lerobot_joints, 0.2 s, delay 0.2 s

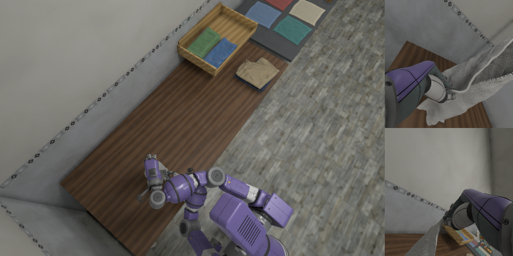R joints 133 -8 -81 57 13 -109 78, 665 5 473, 54 -46 -71, 54 -45 71, 0, tips 15 44 123, 23 49 125, 7 48 126, -12 47 122. L joints 77 -8 -55 88 -32 -115 156, 604 -22 229, 92 -6 -38, 3 -97 23, 0, tips 16 -38 125, 23 -51 126, 2 -48 125, -12 -47 122. Torso joints 417. Base. Camera 312 146 1583, 24 -33 -91, -79 -61 2
{"right_j1.pos": 132.7, "right_j2.pos": -8.5, "right_j3.pos": -81.4, "right_j4.pos": 56.8, "right_j5.pos": 13.5, "right_j6.pos": -108.7, "right_j7.pos": 78.1, "right_grip.pos": 0, "right_thumb_x.pos": 14.9, "right_thumb_y.pos": 44.1, "right_thumb_z.pos": 123.5, "right_index_x.pos": 22.7, "right_index_y.pos": 49.2, "right_index_z.pos": 125.4, "right_middle_x.pos": 7.4, "right_middle_y.pos": 48.3, "right_middle_z.pos": 125.8, "right_ring_x.pos": -12.3, "right_ring_y.pos": 46.7, "right_ring_z.pos": 121.8, "left_j1.pos": 76.8, "left_j2.pos": -8.1, "left_j3.pos": -55.4, "left_j4.pos": 87.9, "left_j5.pos": -31.8, "left_j6.pos": -115.4, "left_j7.pos": 156.0, "left_grip.pos": 0, "left_thumb_x.pos": 16.5, "left_thumb_y.pos": -38.3, "left_thumb_z.pos": 125.2, "left_index_x.pos": 22.6, "left_index_y.pos": -50.9, "left_index_z.pos": 125.9, "left_middle_x.pos": 2.2, "left_middle_y.pos": -48.3, "left_middle_z.pos": 125.1, "left_ring_x.pos": -12.4, "left_ring_y.pos": -46.7, "left_ring_z.pos": 121.7, "t1.pos": 416.8, "forward.pos": 0.0, "left.pos": 0.0, "turn_left.pos": 0.0}

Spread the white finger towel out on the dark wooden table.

{"right_j1.pos": 133.5, "right_j2.pos": 0.3, "right_j3.pos": -82.7, "right_j4.pos": 70.3, "right_j5.pos": 17.7, "right_j6.pos": -106.3, "right_j7.pos": 79.3, "right_grip.pos": 0, "right_thumb_x.pos": 18.6, "right_thumb_y.pos": 71.9, "right_thumb_z.pos": 109.4, "right_index_x.pos": 18.2, "right_index_y.pos": 28.9, "right_index_z.pos": 115.5, "right_middle_x.pos": 5.2, "right_middle_y.pos": 38.6, "right_middle_z.pos": 120.4, "right_ring_x.pos": -12.3, "right_ring_y.pos": 47.4, "right_ring_z.pos": 121.8, "left_j1.pos": 77.3, "left_j2.pos": 1.1, "left_j3.pos": -59.1, "left_j4.pos": 97.6, "left_j5.pos": -30.6, "left_j6.pos": -112.0, "left_j7.pos": 143.9, "left_grip.pos": 0, "left_thumb_x.pos": 19.0, "left_thumb_y.pos": -72.1, "left_thumb_z.pos": 108.6, "left_index_x.pos": 18.6, "left_index_y.pos": -30.4, "left_index_z.pos": 116.7, "left_middle_x.pos": 4.6, "left_middle_y.pos": -40.1, "left_middle_z.pos": 120.5, "left_ring_x.pos": -12.4, "left_ring_y.pos": -47.0, "left_ring_z.pos": 121.6, "t1.pos": 416.9, "forward.pos": 0.3, "left.pos": 0.1, "turn_left.pos": 0.0}
